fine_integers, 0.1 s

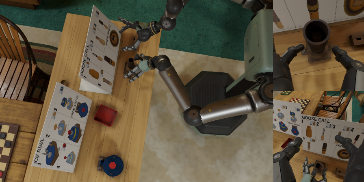R 752 -3 384, 84 19 -50, 23 -97 1, 75, tips 0 -47 145, 23 103 129, 0 45 146, -23 103 129. L 697 6 84, 65 -17 -74, -31 -95 -5, 64, tips 0 41 145, 23 -96 135, 0 -40 147, -23 -96 135. Base. Camera 691 613 1650, -1 -28 -96, -100 -7 3
75246,-316,38352,-26150,-3172,-15085,7469,0,-4697,14502,2303,10271,12913,0,4542,14642,-2303,10251,12931,69708,562,8399,28343,-4792,11003,6383,0,4120,14487,2303,-9599,13460,0,-4033,14669,-2303,-9600,13459,0,0,0

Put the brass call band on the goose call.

75240,-294,38338,-26160,-3181,-15084,7520,0,-4661,14490,2303,10268,12920,0,4571,14643,-2303,10258,12950,66568,1740,9932,28343,-4799,10992,7474,0,4714,14523,2303,-10116,13042,0,-4589,14701,-2303,-10116,13042,-4,-2,-1
